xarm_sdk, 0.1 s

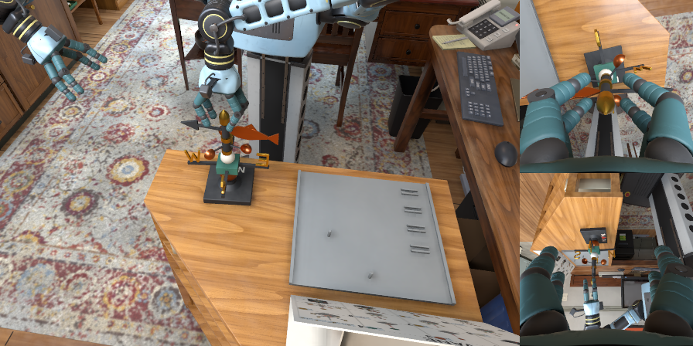R 429 -333 1068, -14 63 -76, -98 -21 0, 112, tips 19 -66 131, 19 66 131, -19 66 131, -19 -66 131. L 433 25 1040, 13 1 -99, 6 -100 0, 37, tips 19 27 131, 19 -26 131, -19 -27 131, -19 27 131. Base. Camera 1004 319 1584, -62 -22 -75, -34 94 1
right.set_servo_cartesian([429.0, -333.2, 1067.5, -180.0, 40.1, -77.8])
right.set_gripper_position(850)
right.move_thumb(18.6, -65.9, 131.1)
right.move_index(18.6, 65.7, 131.2)
right.move_middle(-18.6, 65.8, 131.2)
right.move_ring(-18.6, -65.8, 131.2)
left.set_servo_cartesian([433.0, 24.6, 1040.2, -179.9, -7.7, 3.6])
left.set_gripper_position(283)
left.move_thumb(18.9, 27.0, 130.7)
left.move_index(18.6, -26.4, 130.8)
left.move_middle(-18.6, -26.6, 131.3)
left.move_ring(-18.6, 26.5, 131.2)
base.move(0.0, 0.0, 0.0)

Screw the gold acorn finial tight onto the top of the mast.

right.set_servo_cartesian([428.6, -333.5, 1067.7, -179.8, 40.1, -77.7])
right.move_middle(-18.6, 65.7, 131.2)
right.move_ring(-18.6, -65.7, 131.2)
left.set_servo_cartesian([433.7, 27.0, 1041.5, -179.6, -8.2, 10.3])
left.set_gripper_position(281)
left.move_thumb(18.9, 26.5, 130.7)
left.move_index(18.6, -26.1, 130.8)
left.move_middle(-18.6, -27.2, 130.9)
left.move_ring(-18.6, 27.2, 130.8)
